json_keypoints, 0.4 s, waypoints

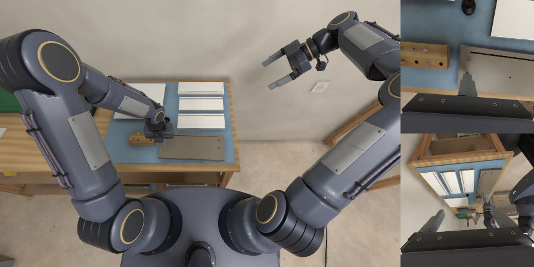R 541 -251 314, 0 71 -71, -100 0 0, 110. L 388 163 67, 0 0 -100, 0 -100 0, 0. Base. Head 0 60. Camera 40 -1 746, 50 0 -87, 0 -100 0
{"right": {"points": [540.9, -336.3, 398.7, 605.7, -251.1, 314.0, 475.7, -251.4, 314.1]}, "left": {"points": [388.7, 163.2, 186.7, 388.4, 153.2, 66.7, 388.3, 173.2, 66.7]}, "base": [0.0, 0.0, 0.000], "head": [0.002, 1.045]}

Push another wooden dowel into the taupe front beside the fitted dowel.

{"right": {"points": [540.9, -336.2, 398.8, 605.7, -251.0, 314.1, 475.7, -251.3, 314.1]}, "left": {"points": [388.3, 163.0, 178.7, 388.3, 153.2, 58.7, 388.3, 173.3, 58.7]}}
